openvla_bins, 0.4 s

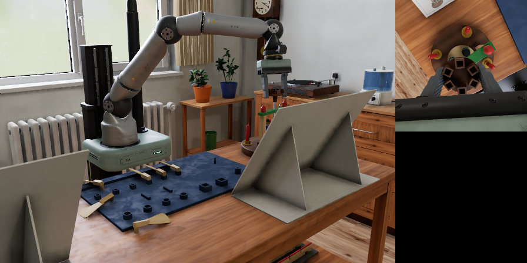R 274 -131 1300, 6 100 5, -97 7 -23, 57. Base. Camera 431, -1 -96 -26

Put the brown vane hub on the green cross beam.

128 129 129 128 128 128 158 128 128 128
